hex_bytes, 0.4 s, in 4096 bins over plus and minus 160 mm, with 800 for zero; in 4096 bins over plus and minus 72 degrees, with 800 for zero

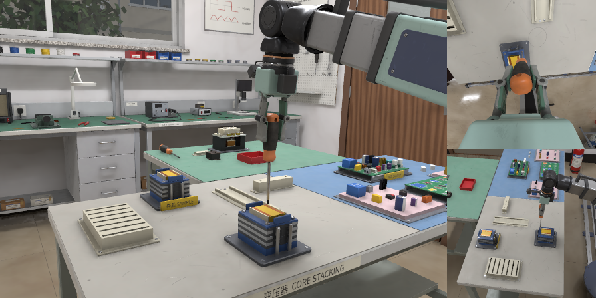R 102 112 763, -5 99 10, 89 0 46, 32. Base. Camera 343, 0 19 98, 100 -2 0

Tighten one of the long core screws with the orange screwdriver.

8027F78017F080C8B3FFF800800800
